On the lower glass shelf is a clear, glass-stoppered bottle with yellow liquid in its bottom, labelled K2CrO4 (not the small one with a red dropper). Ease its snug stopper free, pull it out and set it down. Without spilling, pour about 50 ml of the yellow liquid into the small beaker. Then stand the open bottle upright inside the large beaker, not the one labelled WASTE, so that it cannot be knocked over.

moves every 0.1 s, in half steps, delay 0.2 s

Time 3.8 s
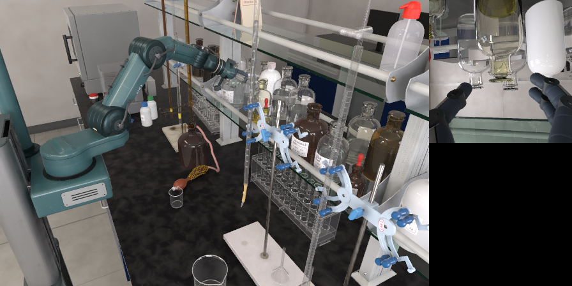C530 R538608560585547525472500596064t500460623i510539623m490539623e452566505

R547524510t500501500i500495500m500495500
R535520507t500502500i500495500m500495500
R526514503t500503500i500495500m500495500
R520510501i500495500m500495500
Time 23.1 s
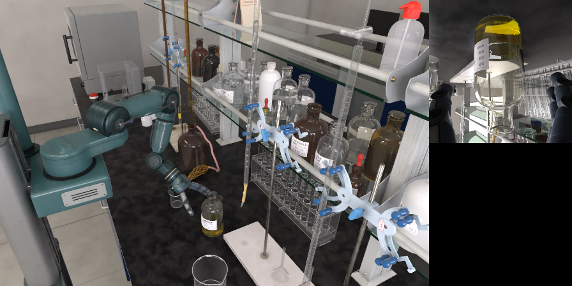C530 R487700488570562463547500589106t500438622i510560623m490560624e457610520

R538534475t500504500m500496499
R535530477t500502501i500497501m500498501
R527524479t500513502i500489502m500490502
R520518485t500501501i500498501m500498501
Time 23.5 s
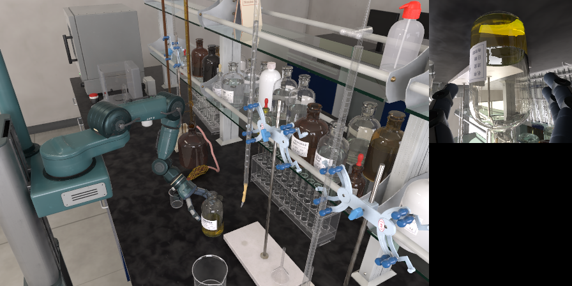C530 R494707483569562463547500588096t500444623i510555623m490555623e464616513

R516514488t500510501i500491501m500490501
R509508491t500495498i500505498m500503498
Rt500503500i500498500m500499500
Rt500494498i500506498m500506498
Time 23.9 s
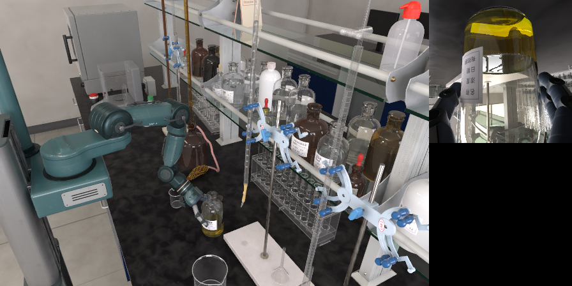C530 R498711481569562463547500588083t500451624i510548625m490548625e467619509

Ri500504499m500504499
Rt500503499i500498499m500498499
Rt500507500i500495500m500496500
Rt500506500m500495500
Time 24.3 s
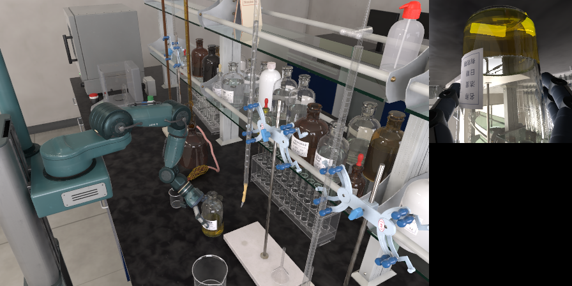C530 R498711481569562463547500588091t500447623i510553623m490552623e467619509

Rt500504500i500494500m500495500
Rt500499500i500499500m500495500
Rt500496500m500495500
Rm500495500
Rt500506501i500494501m500495501
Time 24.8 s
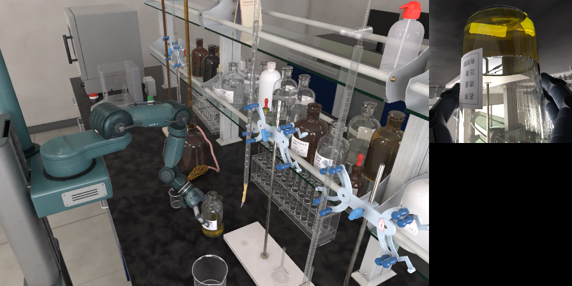C530 R498711481569562463547500588082t500450623i510548623m490545623e467619509

Rt500524499i500481500m500483500
Rt500538494i500470498m500472497
Rt500541492i500467497m500468496
Rt500541491i500466496m500467495
hold
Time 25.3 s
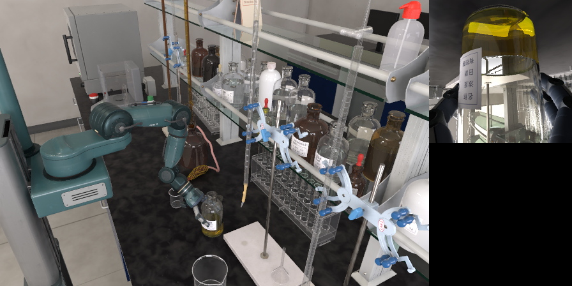C530 R498711480569562463547500588075t500455623i510545623m490543623e467619508

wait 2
R500482498
R498462500
R494446501496498503500
R488436502493498509500
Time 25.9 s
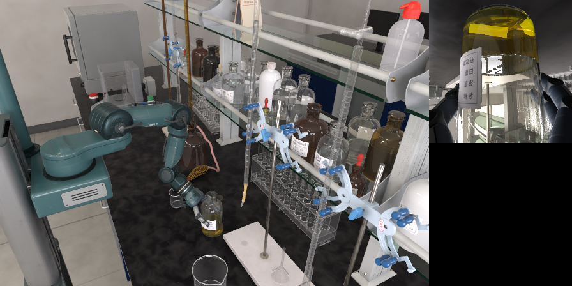C530 R498709481569562463547500588075t500455623i510545623m490543623e467616509

R483444506490496515500
R479458507487496520500
R477468509482494526500
R472470512482492530500
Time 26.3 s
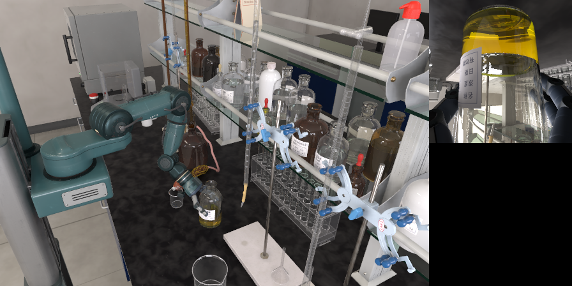C530 R496698482565566461544509589075t500455623i510545623m490543623e466602511

R468472514480492530500
R462476513480492532500
R456482514480492532500
R448486515480492532500
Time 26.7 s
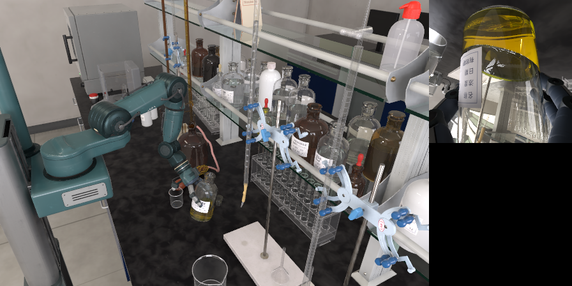C530 R490692485552572455535530589075t500455623i510545623m490543623e462593514

R439494518480492532500
R431500519480492532500
R423508520480492532500
R417512519480492532500
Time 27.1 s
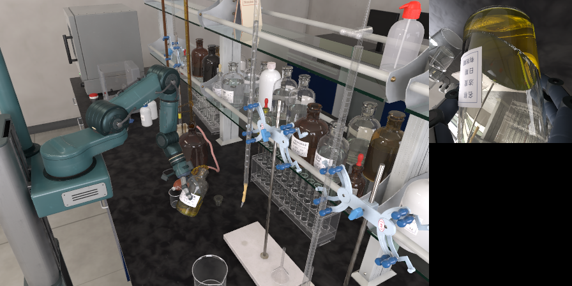C530 R478691489538576447520549585075t500455623i510545623m490543623e455590520

R412516520479492534500
R410520520479492534500
R413524519480494532500
R421526516478494531500
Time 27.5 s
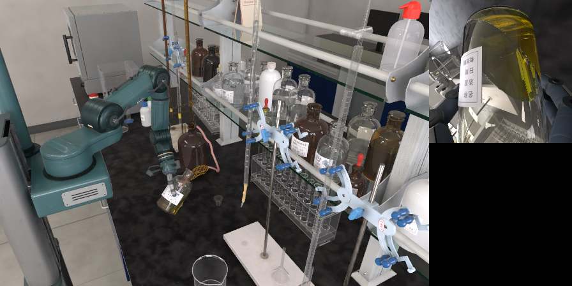C530 R460694494523575437502564577075t500455623i510545623m490543623e445595530

R438528512480496530500
R452530510482498526500
R469526504485498520500
R480520501488500515500
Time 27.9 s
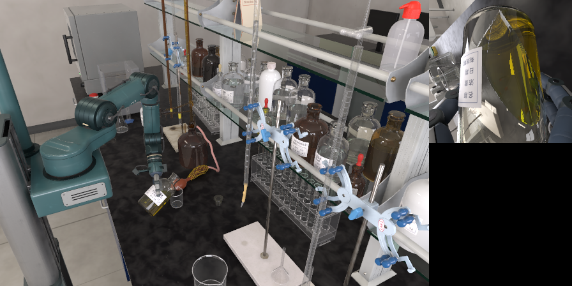C530 R445700498510568428484573567075t500455623i510545623m490543623e436605535

R486514500490500511500
R488514500492500511500
R488514500493500509500
R488512500493500507500
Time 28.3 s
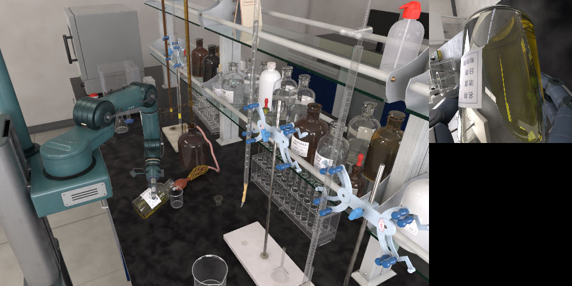C530 R440705499504562422476576560075t500455623i510545623m490543623e435613536

R492504501495500505500
hold
hold
hold
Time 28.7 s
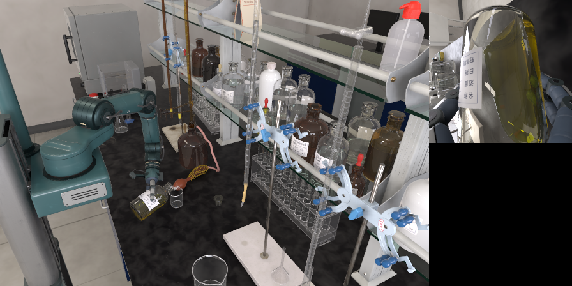C530 R438707500500559419472578557075t500455623i510545623m490543623e433617535

Rt500542489i500464495m500465494
hold
hold
hold
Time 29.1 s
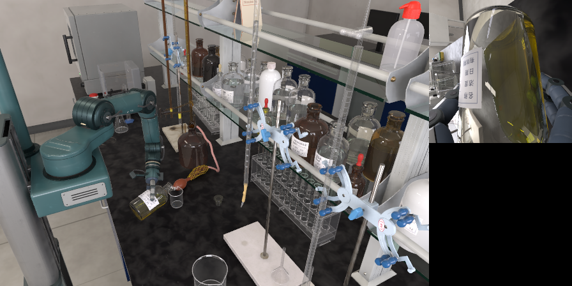C530 R438707500500559419472577557074t500455623i510545623m490543623e434617535

hold
hold
hold
hold
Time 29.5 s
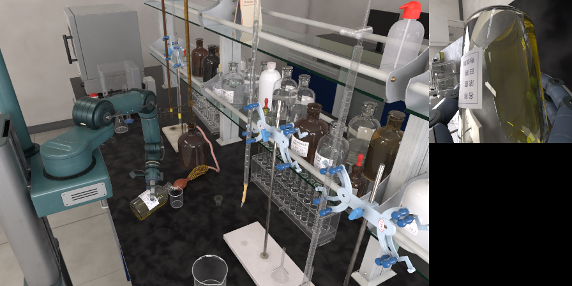C530 R438707500500559419472577557074t500455622i510545623m490543623e434617535

hold
hold
R501498496497504506500
R503498496494506511500
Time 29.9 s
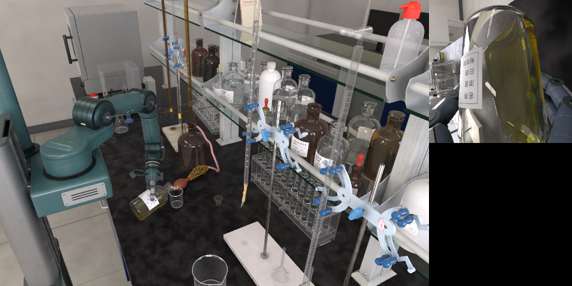C530 R438707500500559419472577557074t500455622i510545623m490543623e434617535

R502492498492504515500
R502486498490502515500
R500484498490502513500
R500484500490500513500
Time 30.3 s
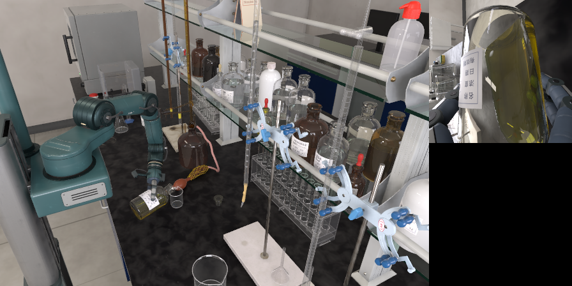C530 R439707500493555417467578554074t500455622i510545623m490543623e436620534

R500486500493500509500
R500490498495500505500
R500492498496500503500
R500492498495500505500
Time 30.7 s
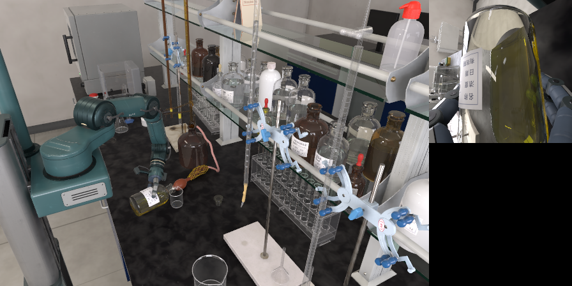C530 R439704500489549414462578549074t500455622i510545623m490543623e437621533

R500490498497500506500
R500490498497500506500
R500492498497500504500
R498492498496500503500
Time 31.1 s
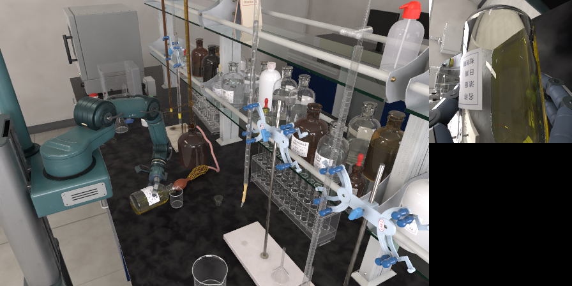C530 R439703500487546412459578547074t500455622i510545623m490543623e437622532

R498492498495500505500
R500492498
R500494498498500502500
R500496498
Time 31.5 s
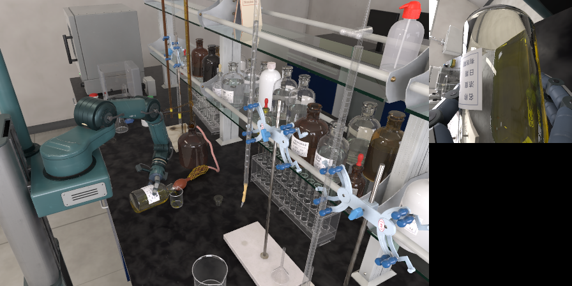C530 R439702500485543411456578545074t500455622i510545623m490543623e437623532

hold
hold
hold
hold
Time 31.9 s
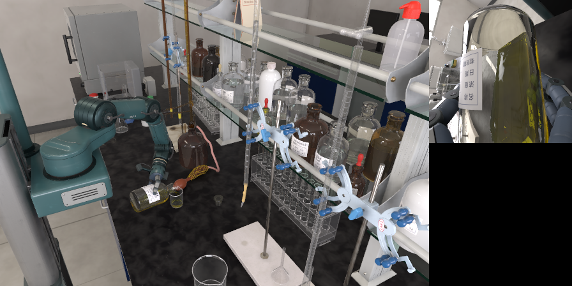C530 R440702500485542411456578544074t500455622i510545623m490543623e437624532

hold
hold
hold
hold
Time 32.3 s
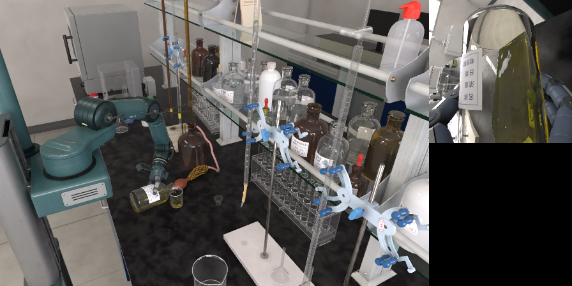C530 R440702500485542411456578544074t500455622i510545623m490543623e437624532

hold
hold
hold
hold
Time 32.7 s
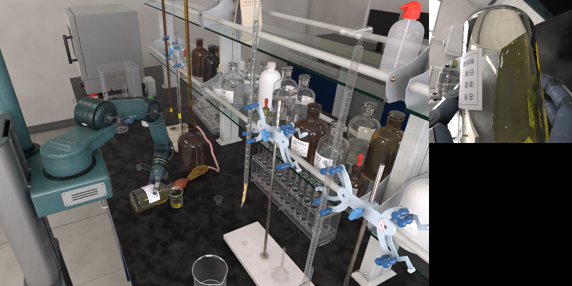C530 R440702500485542411456578544074t500455622i510545623m490543623e437624532

hold
hold
hold
R497504496507500495500
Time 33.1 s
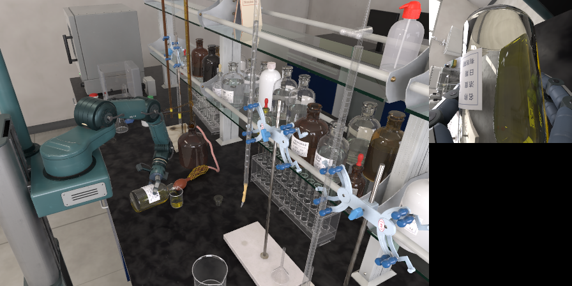C530 R440702500485542411456578544074t500455622i510545623m490543623e437624532

R495510495512500487500
R495514495517500482500
R495516495517500480500
R497514496517500480500
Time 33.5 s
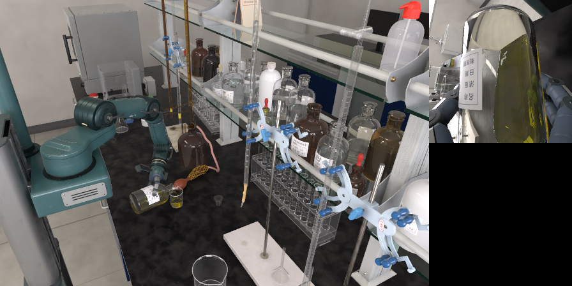C530 R439704500488548413461578549074t500455622i510545623m490543623e437621533

R498510498514500484500
R498502498510500489500
R498498498505500493500
hold
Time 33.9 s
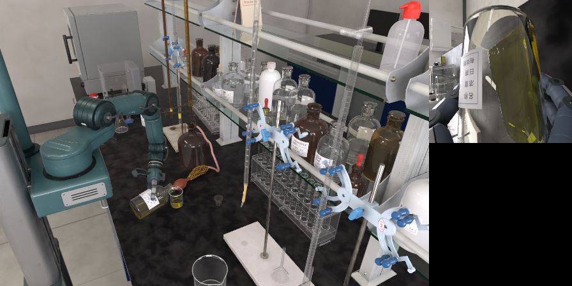C530 R439707500495558419471577557074t500455622i510545623m490543623e436617534

R498496498502500500500
R501496496
hold
hold
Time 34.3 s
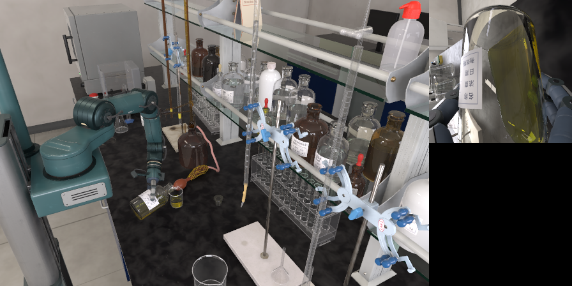C530 R439707500496560420472576559074t500455622i510545623m490543623e436616535

hold
hold
hold
hold
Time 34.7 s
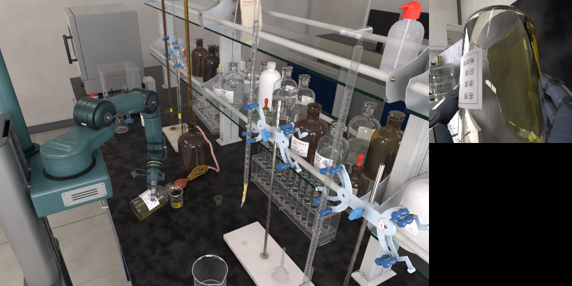C530 R439707500496560420472576559074t500455622i510545623m490543623e436616534

hold
hold
hold
hold
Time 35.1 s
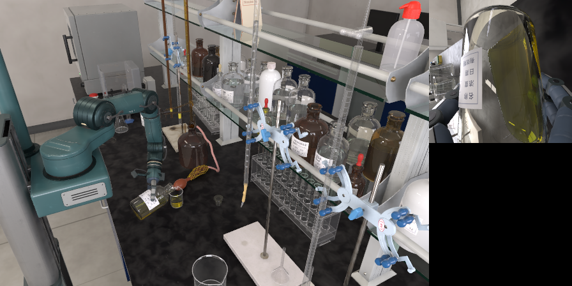C530 R439707500496560420472576559074t500455622i510545623m490543623e436616534

R503490496503498494500
R509480495508498489500
R517468494512498483500
R525462491517500478500
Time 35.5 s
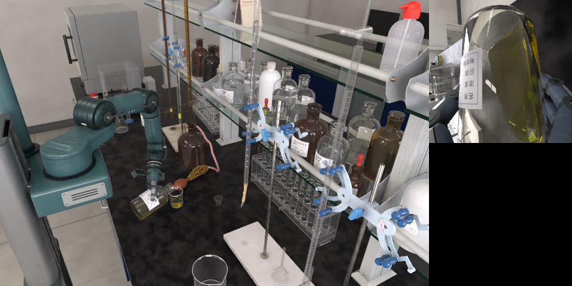C530 R440706500499561421474576559074t500455622i510545623m490543623e436614535

R534458490518502474500
R541458493516506470500
R551464497514512468500
R557472500510518467500
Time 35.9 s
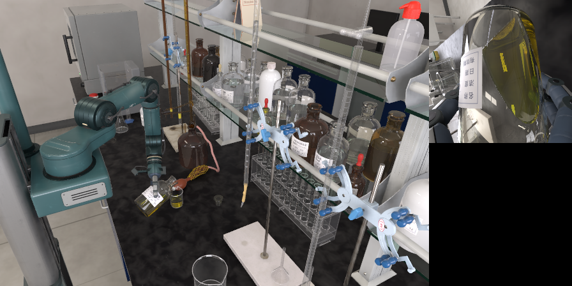C530 R446699498509569429487572568074t500455622i510545623m490543623e439601534

R560478502508520469500
R560482504508522469500
R560482502506522469500
R560482502506522469500
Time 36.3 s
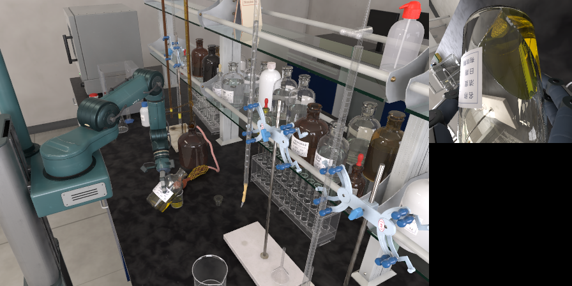C530 R459694499517572432513566574074t500455622i510545623m490543623e445596529

R558484502508522471500
R556486502508522471500
R555490497508522469500
R553496495508520469500
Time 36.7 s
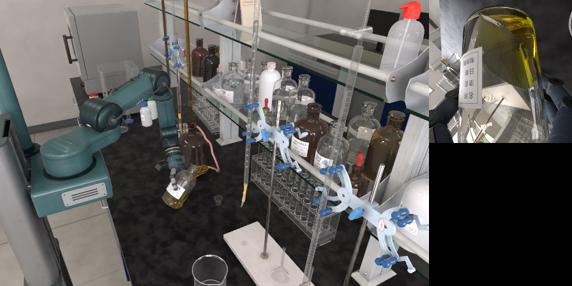C530 R472691500521571433539557572074t500455622i510545623m490543623e451595525

R551500493508520469500
R550504491508522469500
R546510486508522471500
R543516482508522471500
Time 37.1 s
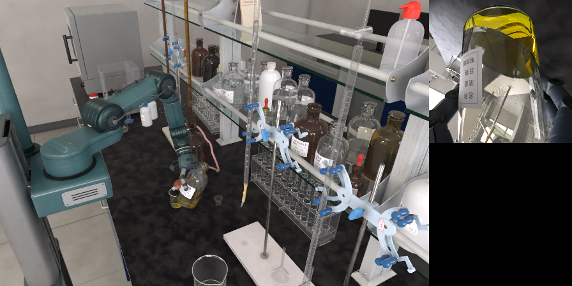C530 R483691499527569433562541567074t500455622i510545623m490543623e456598522

R541518481508520469500
R539520481508522469500
R537520481508520471500
R533522480508518473500
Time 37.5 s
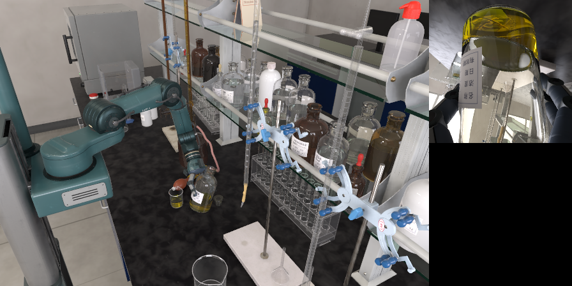C530 R493695496531566431580522557074t500455622i510545623m490543623e460605518

R526526483505516478500
R522532489504512482500
R513540492504508488500
R507542493503504494500
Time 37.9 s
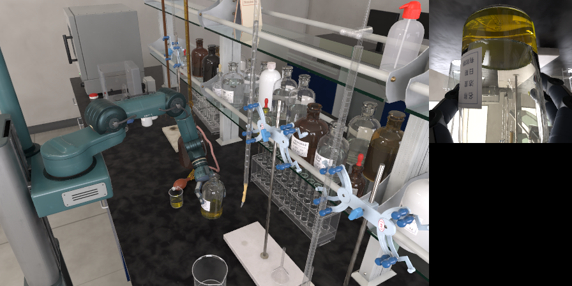C530 R500701492533563430589505546074t500455622i510545623m490543623e463614515

R501534496
R498522498
R498510500
hold
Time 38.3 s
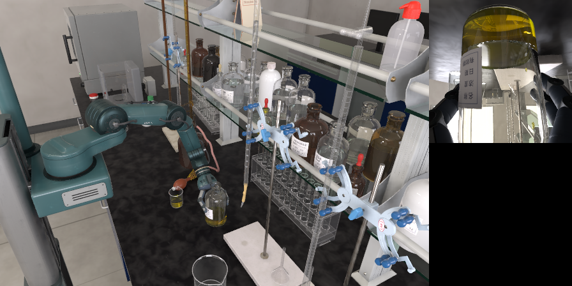C530 R502710491533562429590500543074t500455622i510545623m490543623e462624513

hold
hold
R499500496500500498500t500523498i500481499m500482499
Rt500501500i500500501m500500501
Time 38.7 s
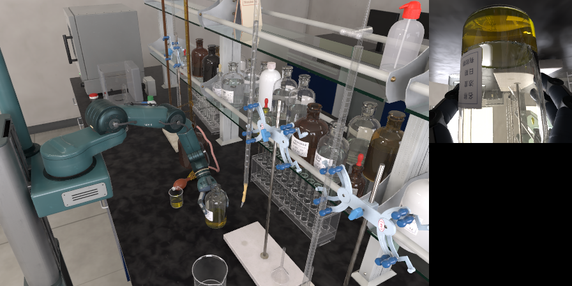C530 R502711491534563430590500543074t500455622i510545623m490543623e462624513

R498500498t500499500i500502500m500502500
Rt500498500i500503500m500503500
R500498498t500497500i500503500m500503500
R500494498502500500500t500492500i500507500m500507500
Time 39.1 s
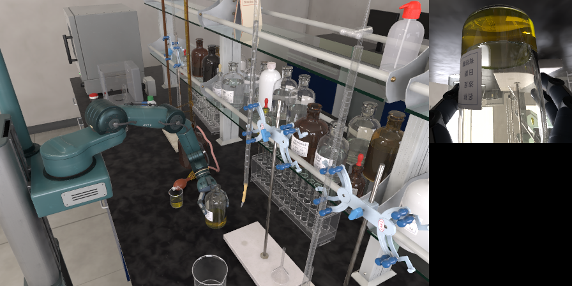C530 R502711491534562430590499543079t500453622i510547623m490545623e461625513

R498476500508504503500i500506500m500506500
R496452501516508504500t500496500i500502500e509428507
R495426505524514505500t500501500i500499500e512394502
R493412507529516506500t500502500
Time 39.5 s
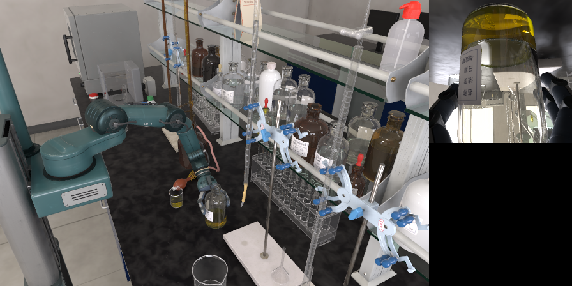C530 R502708492532565431591499542092t500446622i510553623m490551624e463617514

R496420503527514506500
R496438499520512505500
R498466500510506503500
R498488500504502503500
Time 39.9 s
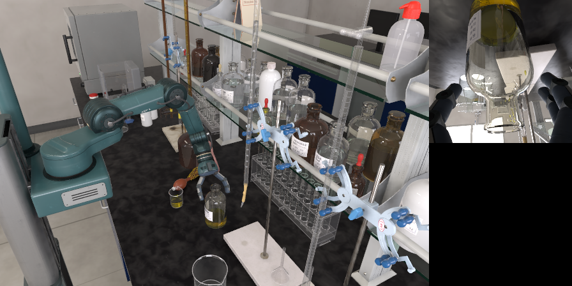C530 R501692494524578443595495532090t500447622i510552623m490551623e465595510

hold
hold
R499498494506504501500t500504501i500497500m500497500
R501496492516508504500i500496500m500496500
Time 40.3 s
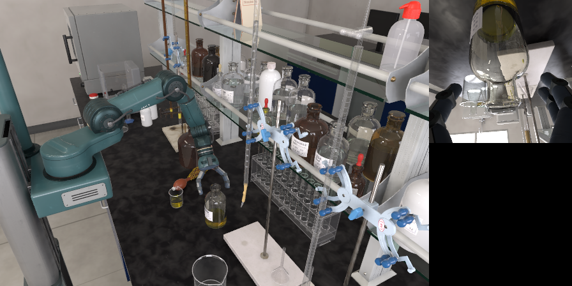C530 R501689495521580445595495530090t500447622i510552623m490551623e465593510

R501496490525512505500t500504500i500496500
R503496490531514506500t500503500i500496500m500496500
R504496488533516507500i500496500m500496500
R501496490533516509500t500502500i500496500m500496500
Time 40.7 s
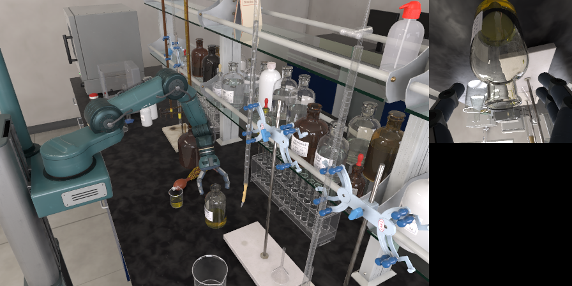C530 R501689494516588454597494523083t500451623i510549623m490548623e467588504

R501496490533516509500t500502500i500496500m500496500
R501496490533516509500t500503500i500495500m500496500
R502496488535518509500t500503500i500495500m500496500
R502496488533516507500t500503500i500495500m500496500
